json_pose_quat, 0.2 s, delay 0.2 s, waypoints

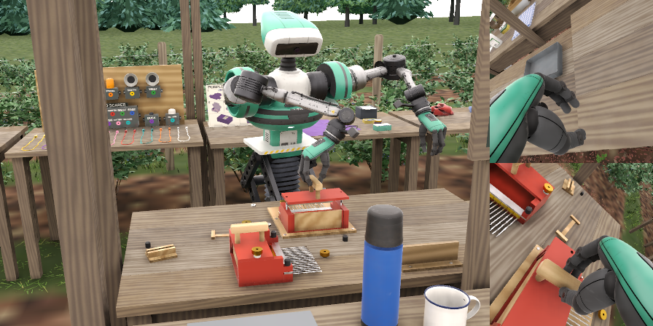R 538 -158 999, -1 -1 -100, -18 -98 1, 16, tips 15 31 124, 23 62 125, 7 62 125, -10 43 56, -22 41 51. L 432 379 1007, 0 1 -100, -100 -8 0, 32, tips 15 -23 124, 24 -70 126, 6 -70 125, -10 -40 66, -21 -39 59. Base. Camera 1879 -911 1505, -90 35 -28, 37 93 -3
{"right": {"position": [0.538, -0.158, 0.999], "rotation": [0.004, 0.996, -0.092, -0.005], "gripper": 0.016, "thumb": [0.015, 0.031, 0.124], "index": [0.023, 0.062, 0.125], "middle": [0.007, 0.062, 0.125], "ring": [-0.010, 0.043, 0.056], "little": [-0.022, 0.041, 0.051]}, "left": {"position": [0.432, 0.379, 1.007], "rotation": [0.004, -0.735, 0.678, 0.006], "gripper": 0.032, "thumb": [0.015, -0.023, 0.124], "index": [0.024, -0.070, 0.126], "middle": [0.006, -0.070, 0.125], "ring": [-0.010, -0.040, 0.066], "little": [-0.021, -0.039, 0.059]}, "base": [0.000, 0.000, 0.000]}

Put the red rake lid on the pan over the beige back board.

{"right": {"position": [0.540, -0.157, 0.994], "rotation": [0.000, 0.995, -0.096, -0.002], "gripper": 0.001, "thumb": [0.018, 0.056, 0.114], "index": [0.021, 0.049, 0.120], "middle": [0.005, 0.050, 0.119], "ring": [-0.010, 0.044, 0.055], "little": [-0.021, 0.041, 0.052]}, "left": {"position": [0.432, 0.377, 1.008], "rotation": [0.005, -0.736, 0.677, 0.006], "index": [0.024, -0.071, 0.125], "middle": [0.006, -0.071, 0.125], "ring": [-0.010, -0.040, 0.065]}}
